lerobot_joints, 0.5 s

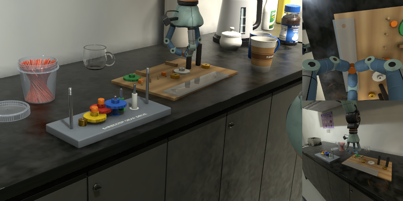R joints -11 22 117 -3 33 39, 408 79 106, 0 0 -100, 90 -44 1, 11, tips 0 -14 132, 11 6 132, -12 7 132. Torso joints 274. Base. Camera -505 1048 447, 69 -64 -34, -67 -74 3
{"j1.pos": -10.6, "j2.pos": 22.0, "j3.pos": 116.9, "j4.pos": -3.0, "j5.pos": 33.1, "j6.pos": 39.2, "grip.pos": 8, "thumb_x.pos": 0.0, "thumb_y.pos": -14.1, "thumb_z.pos": 132.1, "index_x.pos": 11.3, "index_y.pos": 6.0, "index_z.pos": 132.2, "middle_x.pos": -12.0, "middle_y.pos": 6.9, "middle_z.pos": 132.0, "t1.pos": 274.3, "forward.pos": 0.0, "left.pos": 0.0, "turn_left.pos": 0.0}

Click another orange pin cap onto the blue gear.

{"j1.pos": -26.3, "j2.pos": 21.7, "j3.pos": 114.3, "j4.pos": -5.4, "j5.pos": 36.8, "j6.pos": 67.4, "grip.pos": 0, "thumb_x.pos": 0.0, "thumb_y.pos": -12.1, "thumb_z.pos": 131.1, "index_x.pos": 6.3, "index_y.pos": 3.5, "index_z.pos": 129.0, "middle_x.pos": -7.4, "middle_y.pos": 4.4, "middle_z.pos": 128.6, "t1.pos": 274.3, "forward.pos": 0.0, "left.pos": 0.1, "turn_left.pos": 0.0}
